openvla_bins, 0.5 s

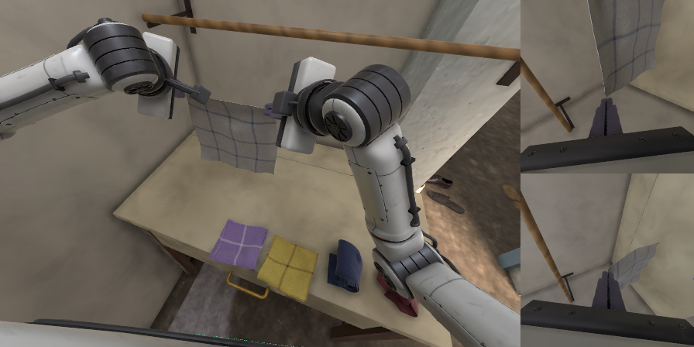R 23 -139 431, -31 -28 91, -21 95 23, 2. L -201 -204 487, -14 -25 96, -22 95 22, 2. Base. Head 6 49. Camera 1357, 0 -66 -75

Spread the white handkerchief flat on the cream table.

174 121 152 123 126 129 0 173 121 152 124 126 128 0 128 128 128 128 128
